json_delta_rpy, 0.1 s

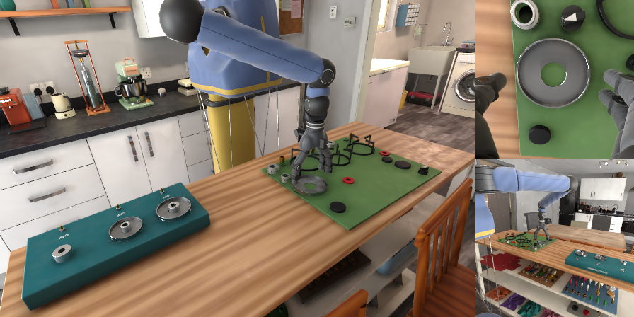R 715 -185 65, -1 -1 -100, 1 100 -1, 132, tips 0 -78 176, 15 76 178, -15 77 178. Base. Camera 1282 -837 584, -76 46 -47, 55 83 -7

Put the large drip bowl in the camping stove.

{"arm": {"position": {"x": -1.0, "y": -0.4, "z": -3.8}}}
